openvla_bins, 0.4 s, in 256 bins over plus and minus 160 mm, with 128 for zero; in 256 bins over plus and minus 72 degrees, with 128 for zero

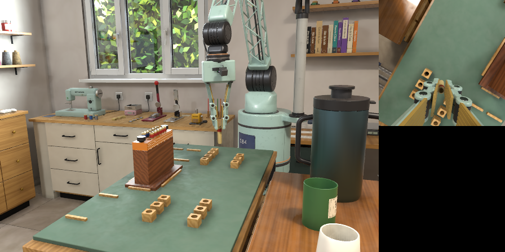R 118 -11 1288, 5 98 21, -100 5 -3, 14. Base. Camera 453, -3 -98 -20

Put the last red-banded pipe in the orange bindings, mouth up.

67 110 88 128 128 128 11 128 128 128
